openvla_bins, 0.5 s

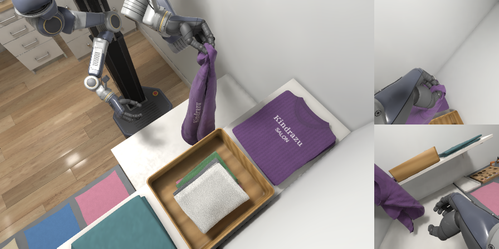R -228 -66 1076, 88 10 47, 10 92 -37, 36, tips 15 21 124, 21 72 125, 4 72 125, -12 72 122, -27 75 109. L 55 -207 648, 49 87 -2, -86 48 -19, 0, tips 18 -47 121, 21 -60 126, 4 -55 125, -12 -51 122, -28 -53 109. Base. Camera 1286, 0 -37 -93

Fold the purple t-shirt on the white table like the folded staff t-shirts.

128 128 128 128 128 128 95 128 128 128 128 128 128 128 128 128 128 128 128 128 128 128 128 128 128 129 128 128 1 128 128 128 128 128 128 128 128 128 128 128 128 128 128 128 128 128 128
